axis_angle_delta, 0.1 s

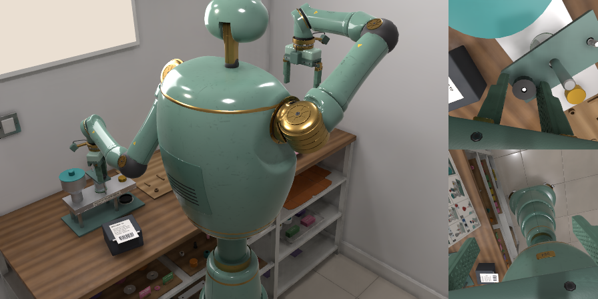R 347 26 582, 0 0 -100, 0 -100 0, 110. L -135 581 198, 0 0 -100, 76 66 0, 34. Base. Camera -766 -837 1113, 58 65 -48, 74 -68 -3

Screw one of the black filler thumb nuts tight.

right position: 0.0 0.0 0.0
left position: 0.0 0.0 0.0; rotation: -0.02 -0.01 1.00 27.5
